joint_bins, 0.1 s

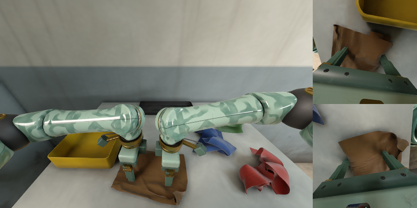R joints 116 21 -102 115 124 -94 36, 432 -43 853, 0 0 -100, -100 9 0, 98. L joints 102 28 -87 116 126 -113 30, 444 78 853, -1 0 -100, 100 -9 -1, 96. Torso joints 189. Base. Head 0 32. Camera 226 0 1243, 85 0 -52, 0 -100 0

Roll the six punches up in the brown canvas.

128 128 128 128 128 128 128 239 128 128 128 129 127 128 129 235 128 128 128 128 128 128
